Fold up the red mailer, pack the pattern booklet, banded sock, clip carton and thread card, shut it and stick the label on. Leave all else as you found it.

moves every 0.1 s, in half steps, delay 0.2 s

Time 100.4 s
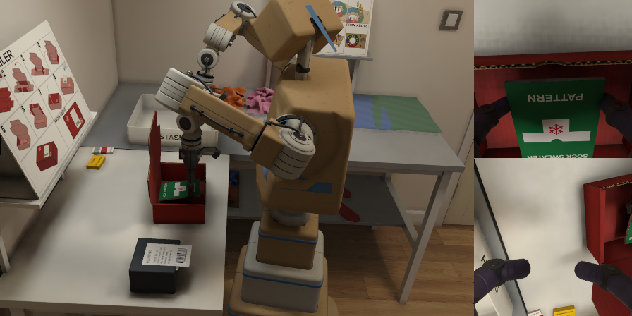C531 R476681602483597486484483403039t500472630i500527631e511603659 L478711549500600499506499400084t500553646i500452647e475612503

L503516499
L501510498t500487500i500519498
L503504499t500495500i500507500
Lt500501500i500499500
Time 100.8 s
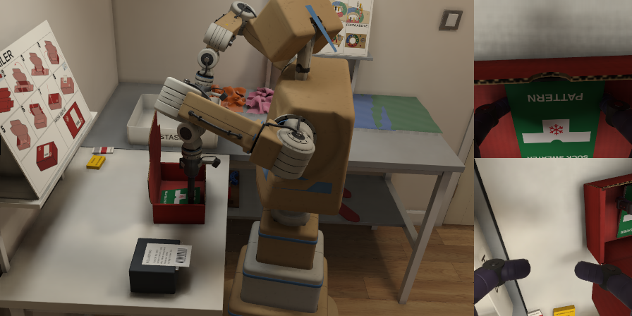C531 R476681602483597486484483403039t500472630i500527631e511603659 L478716549500600500506500400084t500553646i500452647e475615504

Lt500503500i500497500
Lt500505500i500495500
Lt500507500i500490500
Lt500504500
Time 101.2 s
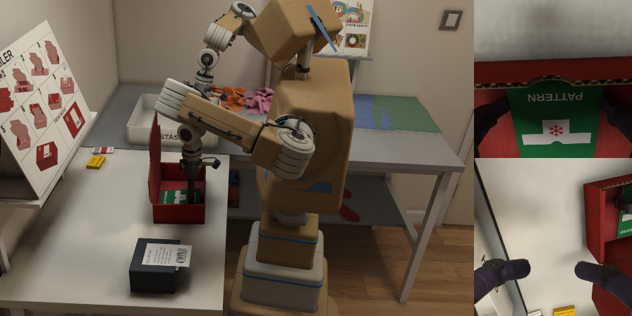C531 R476681602483597486484483403039t500472630i500527631e511603659 L478717549500600500506500400089t500555646i500450647e475616504

Lt500501500i500495500
hold
Lt500499500
hold
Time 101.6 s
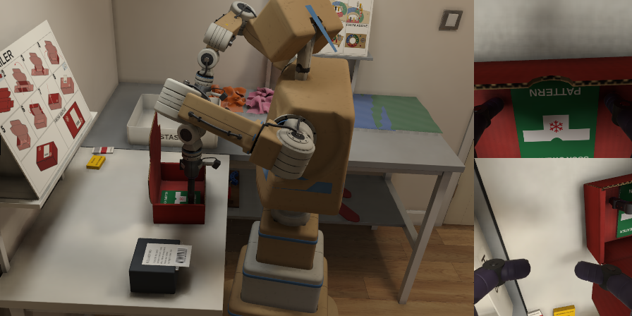C531 R476681602483597486484483403039t500472630i500527631e511603659 L478717549500600500506500400101t500559646i500441647e475616504

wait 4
L502498494
L501498492
hold
hold
hold
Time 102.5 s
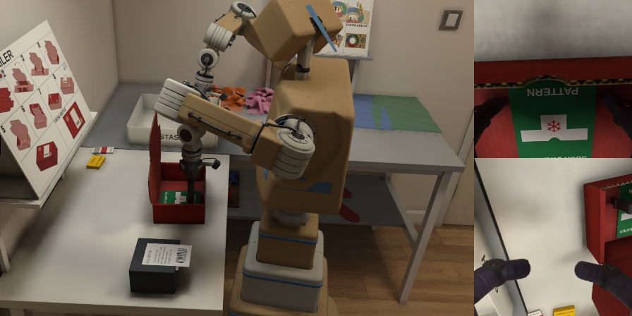C531 R476681602483597486484483403039t500472630i500527631e511603659 L478717548500600500506500400101t500559646i500441647e474616504

L503460499
L503424499
L501404496e516434482
L501406496
L503414499
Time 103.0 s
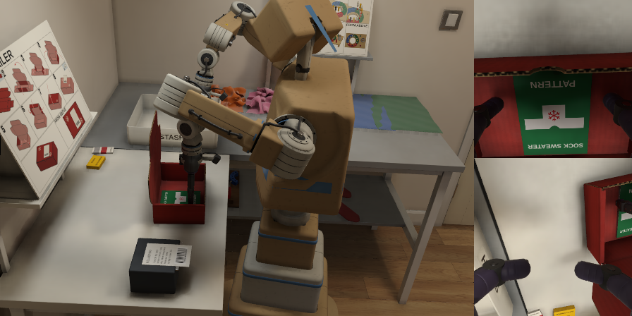C531 R476681602483597486484483403039t500472630i500527631e511603659 L478710548500600500506500400101t500559646i500441647e475611502

L503424499
L501456498
L501484498
hold
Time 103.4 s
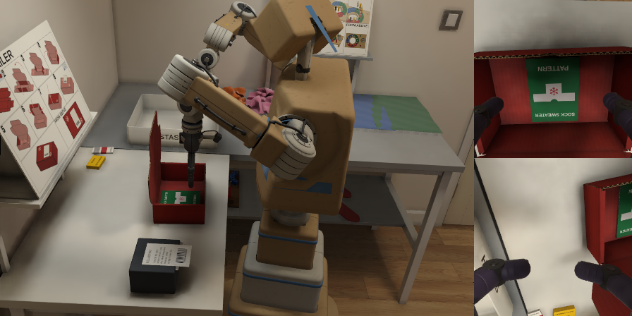C531 R476681602483597486484483403039t500472630i500527631e511603659 L478691548500600500506500400101t500559646i500441647e479598498

hold
B499500496
B497498487
B495496475
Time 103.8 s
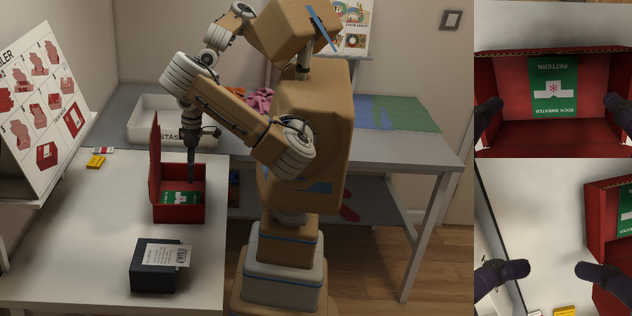C531 R476681602483597486484483403039t500472630i500527631e511603659 L478690548500600500506500400101t500559646i500441647e479598498

L504496499 B492493462
B489491450
B487490440
B485489432
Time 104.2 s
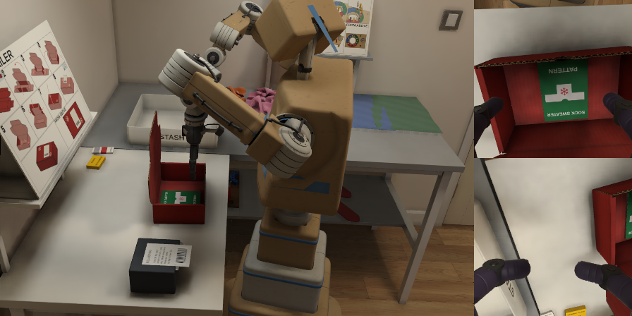C531 R484681610482598487476483404039t500472630i500527631e527603665 L481690556500600500497500400101t500559646i500441647e479598509

B483488425
L503498499 B482488423
B482488422
B483488425
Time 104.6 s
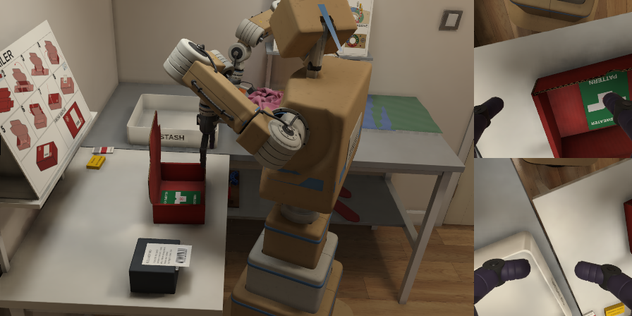C531 R506681627479597491457483411039t500472630i500527631e560603673 L493690575500600500477500403101t500559646i500441647e480598530

B484488428
B485489436
B487491444
B490493455
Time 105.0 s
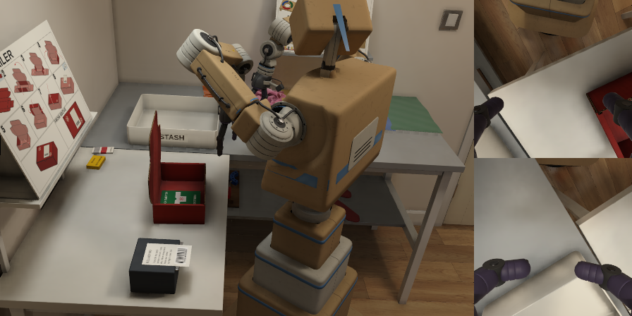C531 R532681640478597496439483422039t500472630i500527631e593603673 L508690592500600500457500410101t500559646i500441647e486598549

B494495470
B496497483
hold
hold
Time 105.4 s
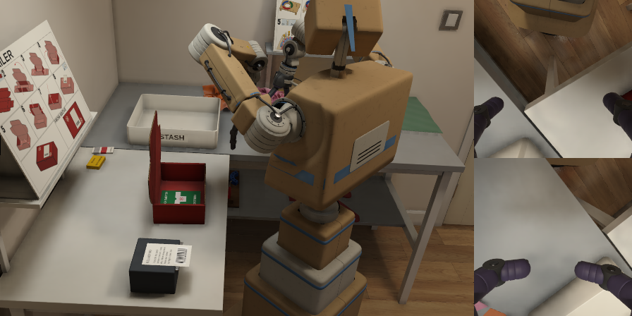C531 R547681644478597498431483430039t500472630i500527631e609603670 L518690600500600500447500415101t500559646i500441647e490598558

hold
hold
hold
R518510521503508499500t500494503i500511508e516498503
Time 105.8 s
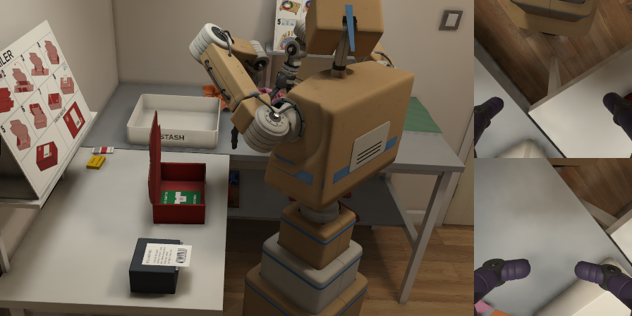C531 R548681644478597498430483430039t500472630i500527631e610603670 L518690600500600500446500416101t500559646i500441647e490598558

R534522545505514497500t500488512i500523516e532498506
R543528556505518497500t500476516i500522514
R543528556505518497500t500481512i500515508
R542528558506520496500i500506502
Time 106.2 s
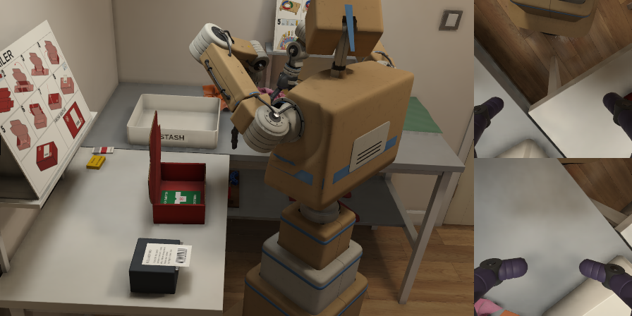C531 R551684649479598501427485434055t500466634i500537639e613603671 L518690600500600500447500415101t500559646i500441647e490598558

R539526555508520496500
R539528555508518496500t500499499
R541528555507518498500
R541528555507518498500
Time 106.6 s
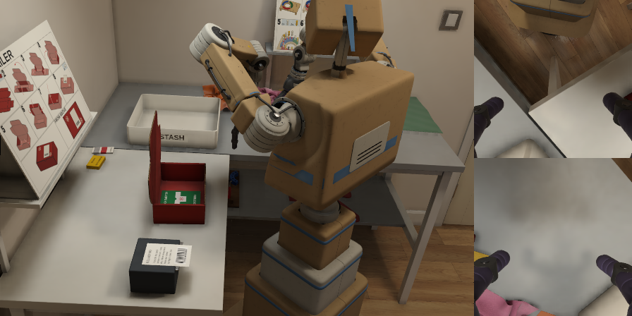C531 R560690662481598507418488444089t500447647i500553647e621608674 L518690600500600500447500415101t500559646i500441647e490598558

R543526556508520496500e530516506
R543528556506520496500e526516504
R539526555507518498500
R541528555508518496500
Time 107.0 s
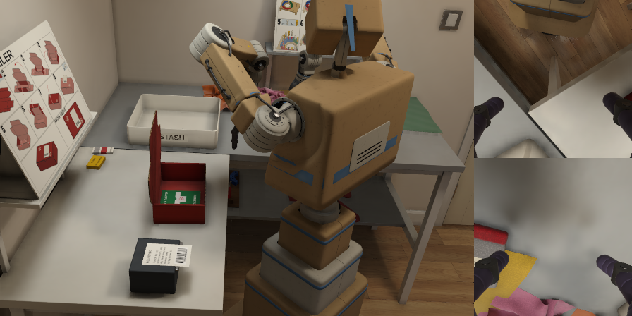C531 R569697675485598513411492455089t500447646i500553647e628612676 L518690600500600500447500415101t500559646i500441647e490598558

R540526557508520496500
R541526555508520496500
R539526555507518498500
R536524552507516498500
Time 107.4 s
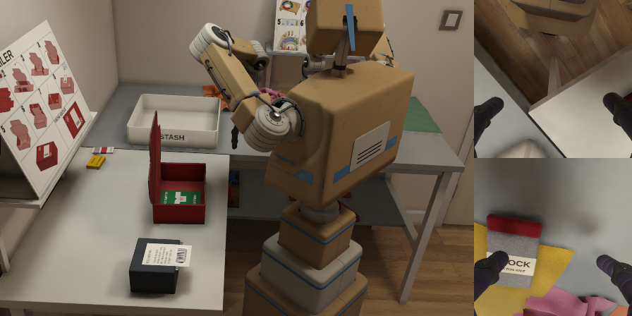C531 R578704689490598520405496469089t500447646i500553647e635618677 L518690600500600500447500415101t500559646i500441647e490598558

R534522549505516497500
R527518538505514497500
R521512526504510499500
R511504510
